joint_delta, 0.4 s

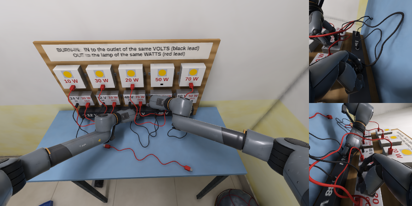R joints 45 40 -69 91 15 -18 -1, 654 13 178, 70 6 -71, 11 98 19, 1, tips 17 33 107, 25 57 109, 6 45 64, -14 43 57. L joints 29 47 -62 78 -13 2 20, 646 155 73, 68 4 -73, -25 95 -18, 1, tips 16 -34 107, 25 -57 110, 6 -45 63, -14 -42 57. Torso joints 820. Base. Camera 129 3 726, 70 2 -72, 3 -100 0

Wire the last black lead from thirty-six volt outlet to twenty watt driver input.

R490489511485481509496499t503514494i499486490m500500500r500499501 L511495493485505505502499t504482491i499517489m500500500r500500500 B500500500
